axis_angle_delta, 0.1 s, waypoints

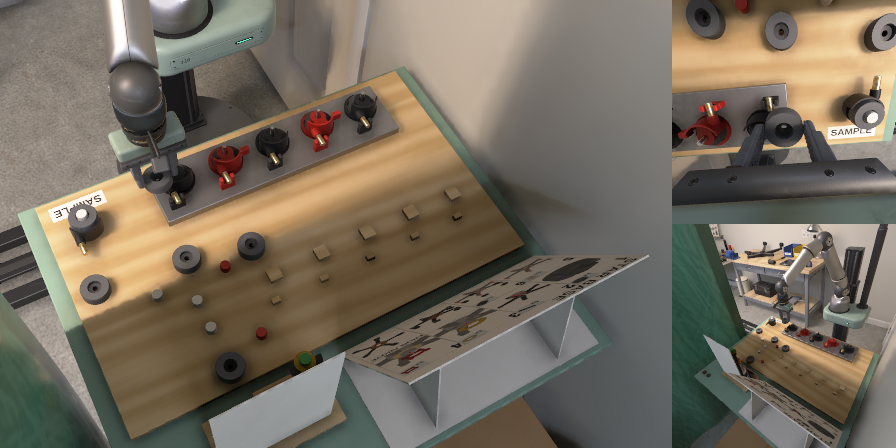R 480 -209 909, 0 0 -100, -1 -100 0, 49. Camera 1214 -358 1988, -41 30 -86, 49 87 7

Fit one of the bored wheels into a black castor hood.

position: -1.3 1.8 -0.1; rotation: 0.18 0.98 0.04 0.7; gripper: 3.6
